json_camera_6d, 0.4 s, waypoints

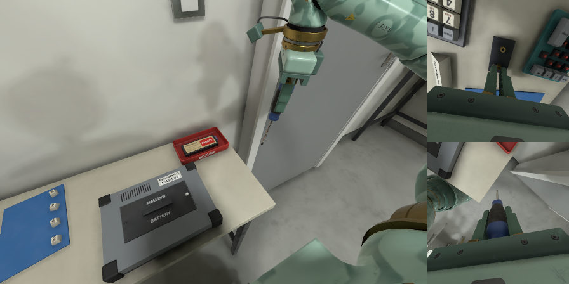R 156 -93 404, -1 68 73, 22 -71 67, 29. L -590 286 381, 0 67 74, -45 -66 60, 7. Base. Camera 505, 0 -68 -73
{"right": {"position": [0.156, -0.093, 0.404], "rotation": [-0.976, -0.163, 0.141, 0.215, -0.715, 0.665], "gripper": 0.029}, "left": {"position": [-0.590, 0.286, 0.381], "rotation": [-0.893, 0.336, -0.301, -0.451, -0.663, 0.598], "gripper": 0.007}, "base": [0.000, 0.000, 0.000]}

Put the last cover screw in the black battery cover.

{"right": {"position": [0.156, -0.094, 0.403], "rotation": [-0.976, -0.163, 0.141, 0.215, -0.715, 0.665], "gripper": 0.000}, "left": {"position": [-0.590, 0.284, 0.379], "rotation": [-0.893, 0.336, -0.300, -0.451, -0.663, 0.598], "gripper": 0.024}, "base": [0.000, 0.000, 0.000]}
